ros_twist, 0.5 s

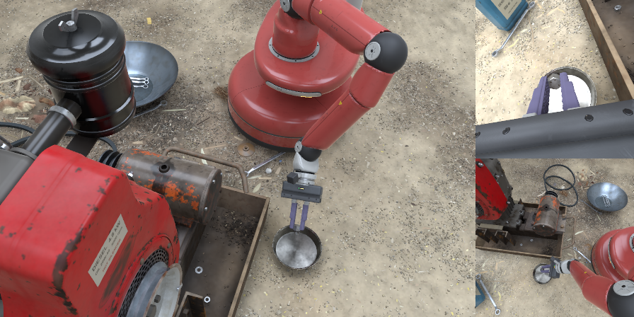R 588 156 141, 81 10 -58, 1 -99 -16, 18. Camera 1237 179 1249, -59 -19 -79, -30 95 0

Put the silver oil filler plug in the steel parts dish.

twist: {linear: {x: -0.002, y: 0.016, z: -0.116}, angular: {x: -0.28, y: 0.00, z: 0.20}}
gripper: {position: 0.000}
